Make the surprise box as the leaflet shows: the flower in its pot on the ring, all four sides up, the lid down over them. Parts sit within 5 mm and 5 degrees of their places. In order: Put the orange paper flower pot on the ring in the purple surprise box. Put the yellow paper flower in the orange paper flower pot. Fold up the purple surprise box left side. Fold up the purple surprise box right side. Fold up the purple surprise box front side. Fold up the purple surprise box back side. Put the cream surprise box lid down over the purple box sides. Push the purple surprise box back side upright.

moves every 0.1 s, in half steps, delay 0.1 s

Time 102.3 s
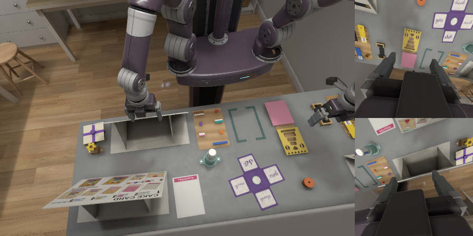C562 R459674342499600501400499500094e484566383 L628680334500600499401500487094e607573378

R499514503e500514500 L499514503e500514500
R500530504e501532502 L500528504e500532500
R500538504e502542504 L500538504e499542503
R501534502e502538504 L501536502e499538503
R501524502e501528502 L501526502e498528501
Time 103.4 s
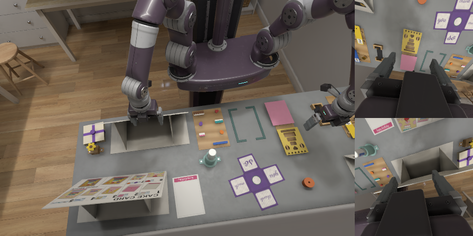C562 R459682342499600501400499500094e484575383 L628688334500600499401500487094e607582378

R523504497500496500500
R544508494500492500500
R569512490500488500500
R587516486499486498500
R599518484499482498500
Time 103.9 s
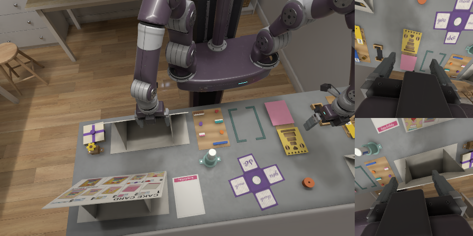C562 R470685340499600501400499494094e488575382 L628688334500600499401500487094e606582378

R604520484499482498500
R606522483499480498500
R606524483498482496500
R604526484498482496500
R603530482498484496500
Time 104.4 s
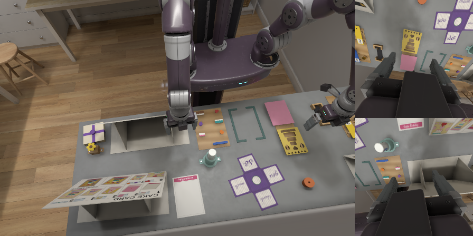C562 R496691335498600500402498478094e497578375 L628688334500600499401500487094e606582378

R601534483500486496500
R601538483500488496500
R601540483498490496500
R599542484498492496500
R597544483
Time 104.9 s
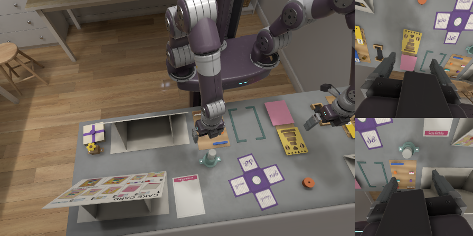C562 R522700330498600500405498467094e511586364 L628688334500600499401500487094e606582378

R595548484
R594552482
R592554483
R590556484
R589558485499502498500
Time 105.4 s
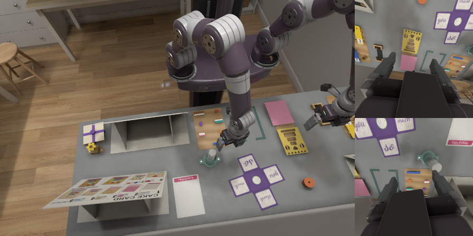C562 R547714325499600500406499466094e528599356 L628688334500600499401500487094e606582378

R586560484498504496500
R581568484498506496500
R569578486500506496500
R551582490501504497500
R530580494499504498500
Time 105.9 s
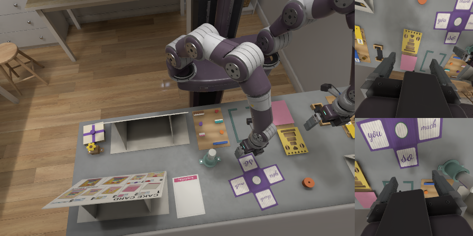C562 R567732321499600501405499470094e542620350 L628688334500600499401500487094e606582378

R516568496 L496498502
R506552499
R501532502
R498514501
hold
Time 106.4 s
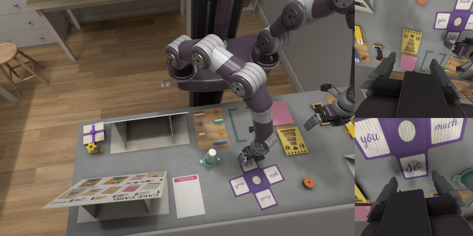C562 R570746320499600500404499472094e545630348 L628688334500600499401500487094e606582378

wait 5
R496498502
hold
hold
hold
R496510500
R493520499499500498500
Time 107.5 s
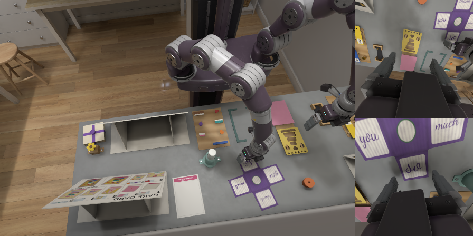C562 R570746320500600500404500472094e545631348 L628688334500600499401500487094e606582378

R493528499
R496530500
R498524501
R496518502
R498508501
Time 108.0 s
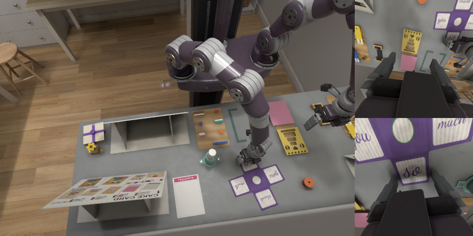C562 R570753320500600500404500472094e545636347 L628688334500600499401500487094e606582378

hold
hold
hold
hold
R496500502499500498484
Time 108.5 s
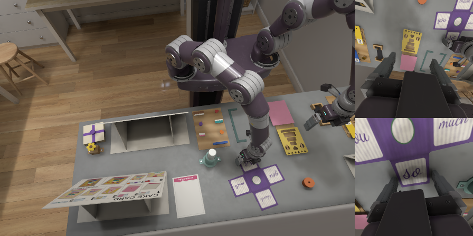C562 R569754320500600500404500472094e546637347 L628688334500600499401500487094e606582378

hold
hold
hold
R499500503501498497494
R495500503502494499500
R488500504500488500500
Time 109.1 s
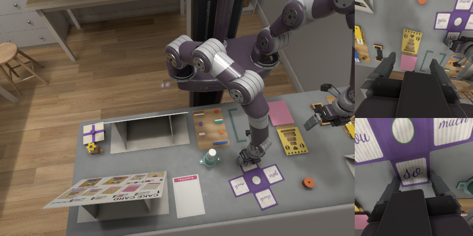C562 R569754320500600500404500471083e545636347 L628688334500600499401500487094e606582378

R482500504500478500500
R476500505499470498500
R471500505499466498500
R471500505500464500500
R471500505501464502500
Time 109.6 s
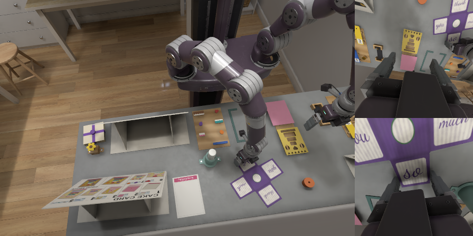C562 R564754321501600500416500446083e543634346 L628688334500600499401500487094e606582378

R473500504500468500500
R476500505500470500500
R479500506500474500500
R484500504500482500500
R487500502500488500500
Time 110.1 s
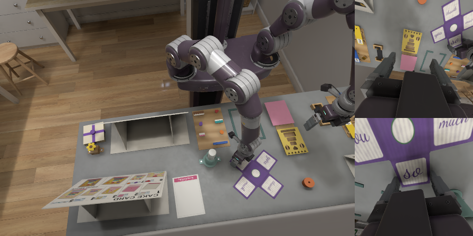C562 R559754322500600500431500428083e541633345 L628688334500600499401500487094e606582378

hold
hold
hold
R496500502500500500512
hold
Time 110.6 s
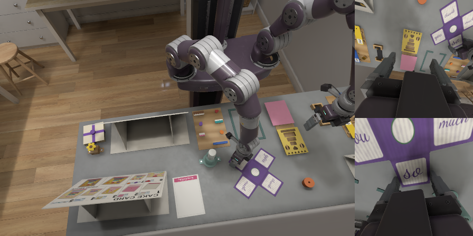C562 R558754322500600500434500425091e540633345 L628688334500600499401500487094e606582378

hold
R499500503
R499490503 L498504496500500500476
R499472503 L500516487
R498446501 L502532472
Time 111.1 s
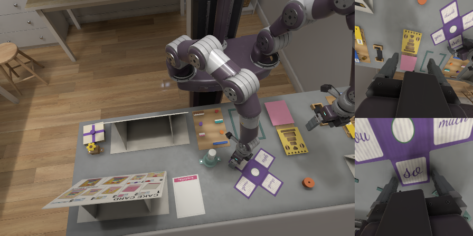C562 R558751322500600500434500425094e540631345 L628690333500600500401500487070e607583376

R496420500 L503548456
R490402498 L502562445
R484392499 L503570438
R471390496502502499470 L505574433
R457394495 L505576428
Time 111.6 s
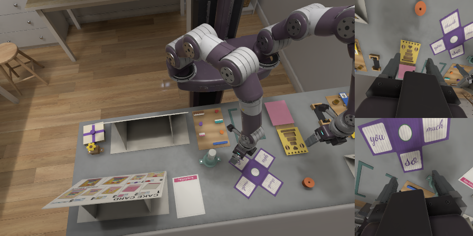C562 R555727321501600500433500426079e533610351 L630706318499600501401499486070e612597360

R437410491500506500500 L505576428
R416434488501508502500 L505574428
R396458485501510502500 L503572429
R386478483501512502500 L504570427
R385488484501514502500 L503568434
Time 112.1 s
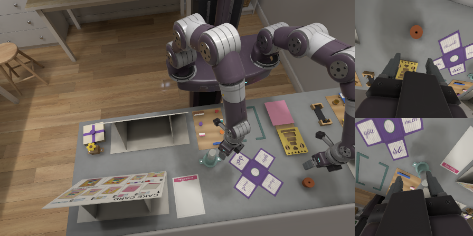C562 R530712317501600500427501432064e517596353 L632728297499600501401499487070e614621346

R385490484501516502500 L501564448
R385490484501516502500 L501554466
R383490484499516503500 L501542484
R383490484499516503500 L499528498499500498500
R382490483499516503500
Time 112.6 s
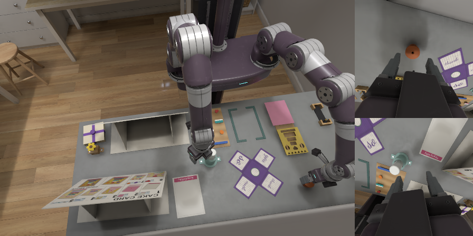C562 R504710313501600500419501441064e500594351 L632739291500600501401500487070e615637341

R382490483499514503500
R384490482499512503500
R385488484499508503500
R385486484
R385484484499496503500
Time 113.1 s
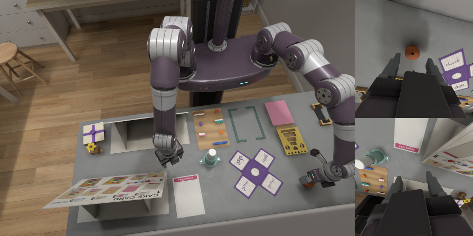C562 R475707309501600500414501449064e483595351 L632740291500600500401500487070e614637341

R386482483499488503500
R399482485499480503500
R424484491499474503500
R444484494499474503500
R462488496501480502500
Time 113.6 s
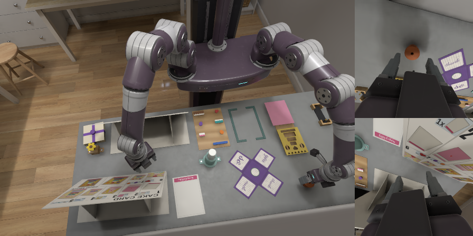C562 R452703305501600500425501434064e472597351 L632739291500600500401500487070e614637341

R479492499501488502500
R491496500
hold
L501498502
hold
hold
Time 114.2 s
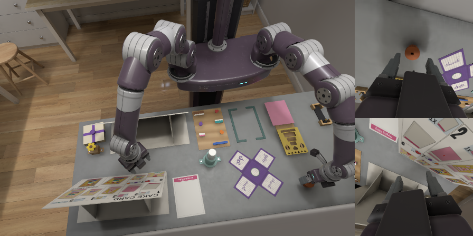C562 R449703305500600501428501430064e471597350 L632739291500600500401500487070e614637341

hold
R502498504 L500498504
hold
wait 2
R501500502 L504504498
L506512495
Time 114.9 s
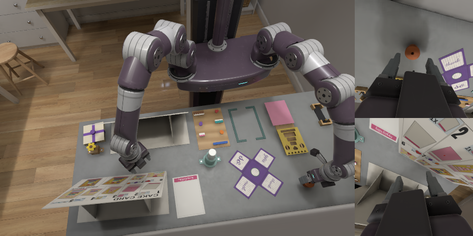C562 R449703305500600501428501430064e471597351 L632740291500600500401500487070e615638341

L508522494498500501500
L510528493
L507530496
L503528501
L499522503
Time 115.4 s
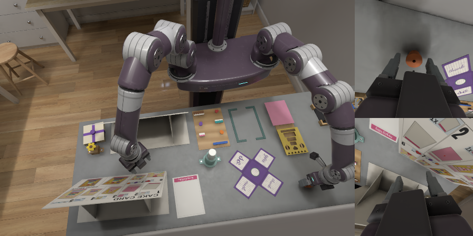C562 R450703305500600501428501430064e471597350 L634747289500600500401500487070e616646340

L499514503
L499506503
hold
hold
L501498502500500500468
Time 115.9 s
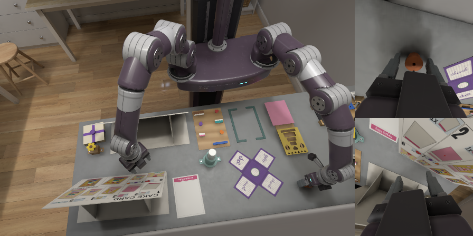C562 R449703305500600501428501430064e471597350 L634749289500600500401500487070e616648340

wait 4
L499500503500500500495
hold
hold
L501482502
L497466504
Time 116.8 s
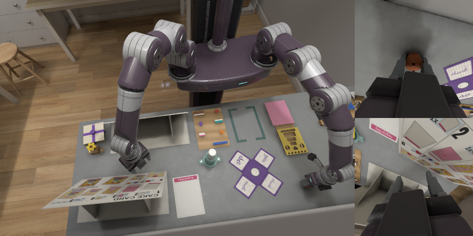C562 R449703305500600501428501430064e471597350 L634748289500600500401500487042e616647340

L476456510
L446458518500498500500
L423468525
L407482528
R501498502 L400494532501498502500
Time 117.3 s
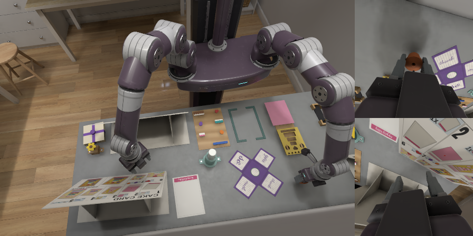C562 R449703305500600501428501430064e471597350 L619740294501600499401500486042e607632340

L398498533
L398498533
L400496532503502501500
L400498532
L402502531501502502500
